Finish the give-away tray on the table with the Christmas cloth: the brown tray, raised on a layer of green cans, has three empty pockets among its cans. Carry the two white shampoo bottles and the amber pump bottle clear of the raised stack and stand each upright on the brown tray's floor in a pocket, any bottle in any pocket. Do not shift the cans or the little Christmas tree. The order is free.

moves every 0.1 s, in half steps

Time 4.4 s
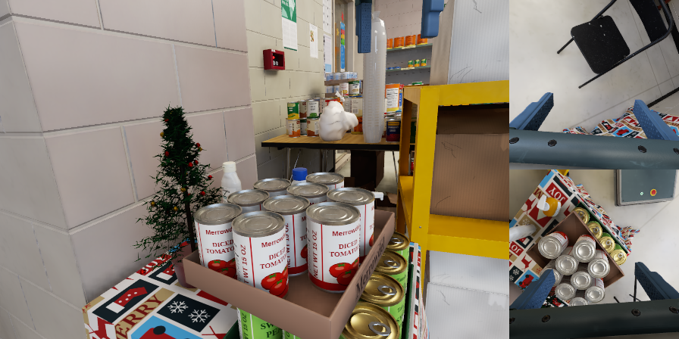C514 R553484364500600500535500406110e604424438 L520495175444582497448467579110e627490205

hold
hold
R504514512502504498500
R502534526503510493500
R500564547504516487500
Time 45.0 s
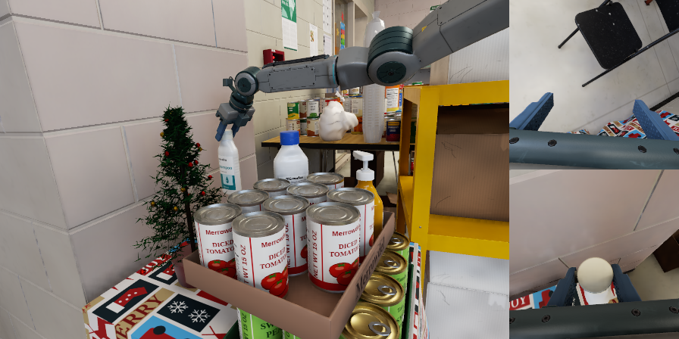C514 R472530485454576547571500570046e577482415 L520530174443582497448467579110e626525204

R504438497e493442495 L504440499e498440502
R504436497e493440495 L504440499e496440503
R504434497e493440495 L504438497e496440501
R506434497e495442497 L504440497e496440501
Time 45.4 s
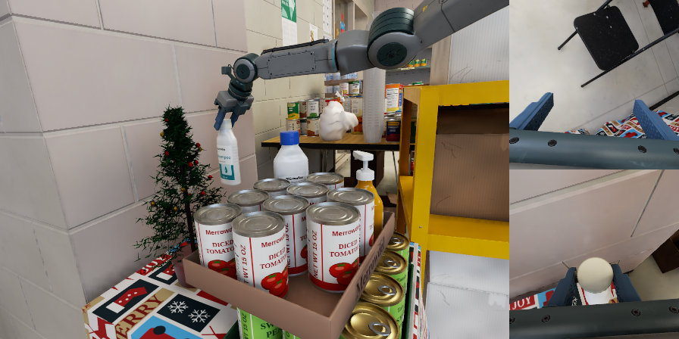C514 R472520485454576547571500570046e577473415 L520520175444582497448467579110e626516204

R506436497e495442497 L504440497e496440501
R506438497e495442495 L504442499e496440503
R506442497e493442493 L504446499e498442502
R506450497e490444489 L504456499e501446504
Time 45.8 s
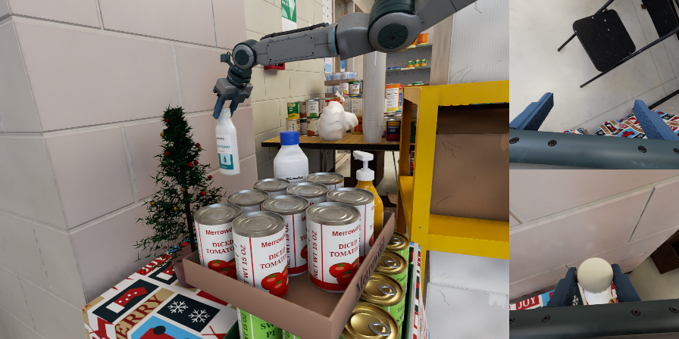C514 R472511485454576547571500570046e577464415 L520511175444582497448467579110e627508204

R506464497e490458489 L504468497e501460504
hold
hold
hold
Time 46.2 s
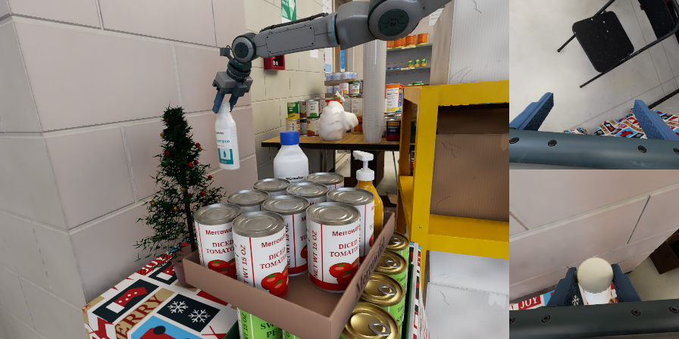C514 R473508485454576547571500570046e577459414 L520507174443582497448467579110e627503204

L502496500
hold
hold
hold
R502486475500498502500
